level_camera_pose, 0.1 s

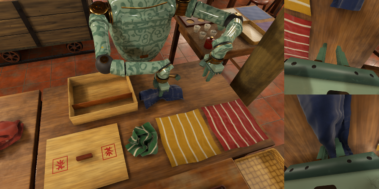R 125 786 606, -1 100 0, 29 0 -96, 20. L 374 669 633, 0 100 0, -28 0 96, 28. Base. Camera 813, 2 80 60, 100 -3 0
R531696402499600500529500404020 L593667408500600500472500596028 B500500500

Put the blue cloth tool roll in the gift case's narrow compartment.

R531694401500600499527499404010
